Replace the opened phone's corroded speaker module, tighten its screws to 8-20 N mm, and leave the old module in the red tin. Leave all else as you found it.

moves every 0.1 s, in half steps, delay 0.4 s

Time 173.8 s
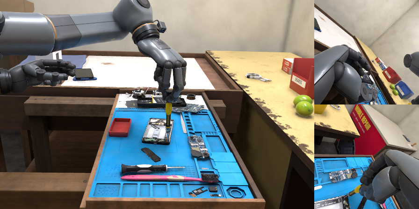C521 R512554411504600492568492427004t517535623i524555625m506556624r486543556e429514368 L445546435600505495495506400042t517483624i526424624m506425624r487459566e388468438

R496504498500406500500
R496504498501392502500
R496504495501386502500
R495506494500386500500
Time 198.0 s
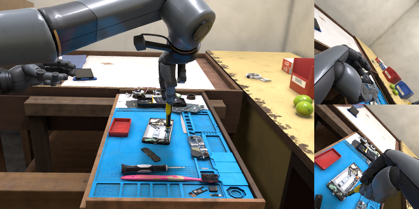C521 R511553410502600508489492599004t517535623i524555624m506556624r486543556e437514343 L445546435600505495495506400042t517483624i526424624m506425624r487459566e388468438

R498500504501588502500t501511497i500494498m500494497
R498498507503602500500
R498498504502608499500
R498498504502612499500
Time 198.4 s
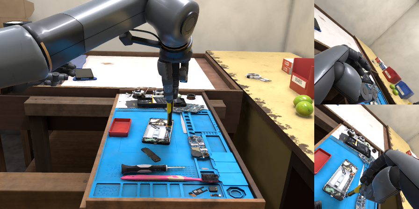C521 R511552409505600506525493596004t517535623i524555625m506556624r486543556e435525330 L445546435600505495495506400042t517483624i526424624m506425624r487459566e388468438

R501500507500614500500
R502500506500614500500
R502500506500614500500
R502498503497606500500
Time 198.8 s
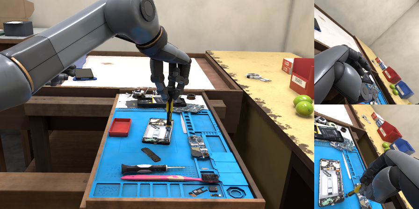C521 R511552410508600502584493553004t516535623i524555625m506556624r486543556e432532330 L445546435600505495495506400042t517483624i526424624m506425624r487459566e388468438

R500498503497588500500
R500500503498574501500e488436591
R498502501498564501500e484424586
R500494497497544500500
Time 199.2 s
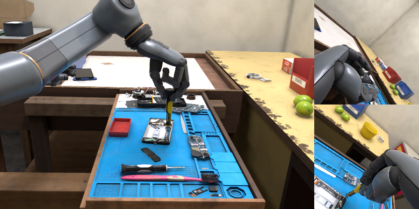C521 R512553411507600497596493474004t516535623i524555625m506556624r486543556e431529352 L445546435600505495495506400042t517483624i526424624m506425624r487459566e388468438

hold
R500500497500504500500
R500500497
R500500500
